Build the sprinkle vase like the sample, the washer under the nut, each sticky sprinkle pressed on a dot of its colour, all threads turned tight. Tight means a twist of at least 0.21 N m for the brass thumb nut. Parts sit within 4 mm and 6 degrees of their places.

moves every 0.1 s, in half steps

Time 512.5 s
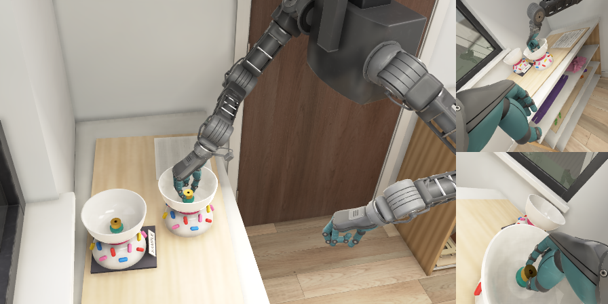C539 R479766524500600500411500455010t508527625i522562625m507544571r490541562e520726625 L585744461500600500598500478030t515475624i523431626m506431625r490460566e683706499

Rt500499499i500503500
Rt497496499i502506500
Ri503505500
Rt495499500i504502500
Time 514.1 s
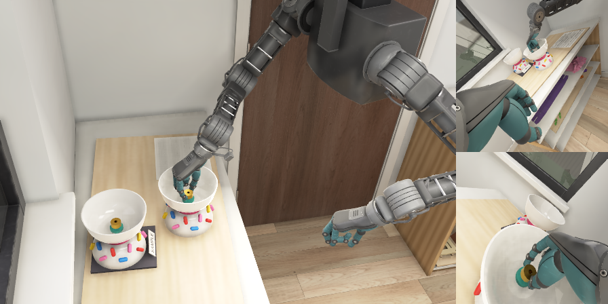C539 R479766524500600500411500455006t504530626i528559625m507544571r490541562e520726625 L585744461500600500598500478030t515475624i523431626m506431625r490460566e683706499

hold
Ri494487495
hold
Rt508517497i494485494
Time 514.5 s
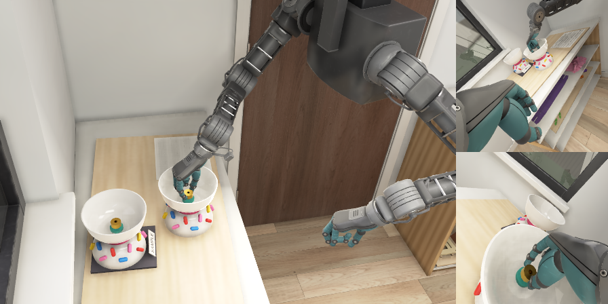C539 R479766524500600500411500455007t504530626i527559625m507544571r490541562e520726625 L585744461500600500598500478030t515475624i523431626m506431625r490460566e683706499

Rt502510498i499492497
Rt495502499i504501499
Rt494499499i504503500
Rt499496499i500506500
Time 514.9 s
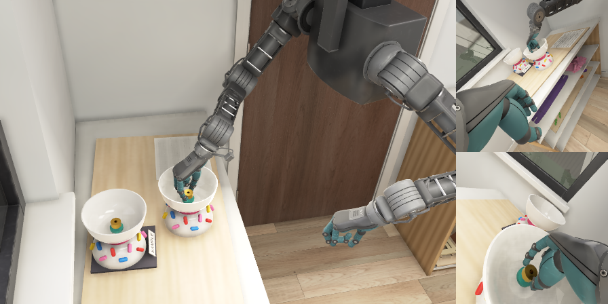C539 R480766523500600500411500455007t498530625i531561625m507544571r490541562e520726625 L585744461500600500598500478030t515475624i523431626m506431625r490460566e683706499

Rt507493500i493508501
Rt513492500i487507500
Rt513494500i487505500
Rt499501500i501500500
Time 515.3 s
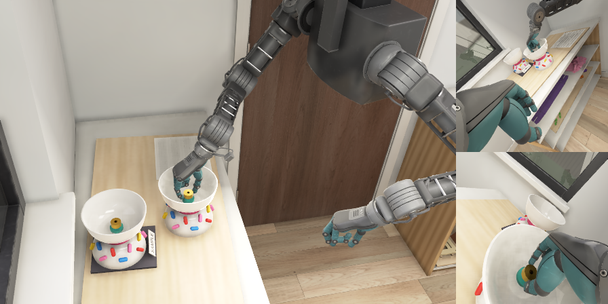C539 R480766524500600500411500455019t511523625i518569625m507544571r490541562e520726625 L585744461500600500598500478030t515475624i523431626m506431625r490460566e683706499

Rt503501500i497502500m500500503r500499503
Rt504500500r500499504
Rt506510500i495498500
Rt503508499
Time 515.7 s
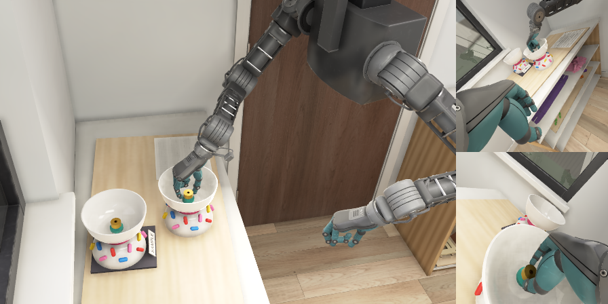C539 R480766524500600500411500455016t514526625i516569625m507544574r490540566e520726625 L585744461500600500598500478030t515475624i523431626m506431625r490460566e683706499

Rt501502499i499496500
Ri500495500
Ri500495500
Ri500494500
R500500500t501507499i500495499
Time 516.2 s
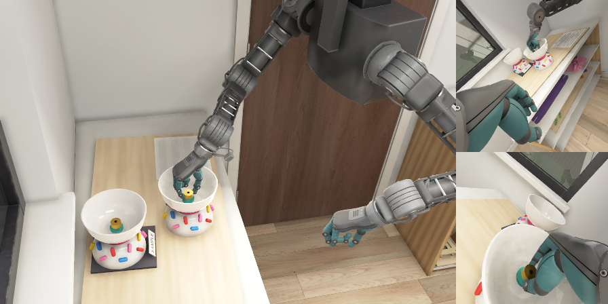C539 R480766524500600500411500455015t514525624i515565626m507544574r490540566e520726625 L585744461500600500598500478030t515475624i523431626m506431625r490460566e683706499

Rt502514497i502490496m500500497r500500497
Rt502520495i503484494
Rm500500497r500500497
Ri502484495m500500497r500500497
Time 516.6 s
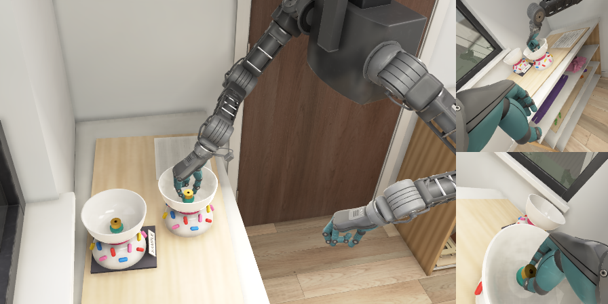C539 R480766524500600500411500455012t514527624i516564625m507544571r490540563e520726625 L585744461500600500598500478030t515475624i523431626m506431625r490460566e683706499

Rm500500497r500500497
Rm500500497r500500497
hold
Rm500500497r500501497
hold
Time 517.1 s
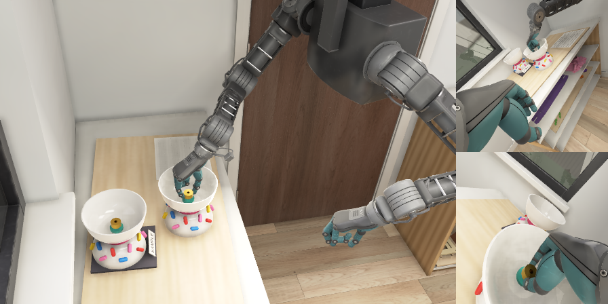C539 R480766524500600500411500455012t514527624i515564625m507544567r490540559e520726625 L585744461500600500598500478030t515475624i523431626m506431625r490460566e683706499

Rm500500497r500501498
hold
Rm500501498r500501499
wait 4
Rt501511497i502490497m500500501r500500501
Rt500497500i500503500m500500502r500499502
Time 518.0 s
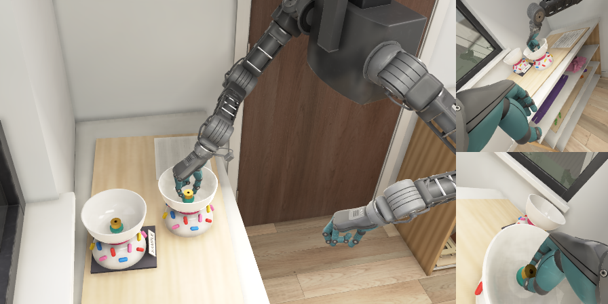C539 R480766524500600500411500455013t514526624i515564625m507545563r490542556e520726625 L585744461500600500598500478030t515475624i523431626m506431625r490460566e683706499

Rt498495500i501505500m500500503r500499503
Rt493497500i506503500
Rt487502500i512498500m500500502r500500502
Rt485507500i514493500m500500502
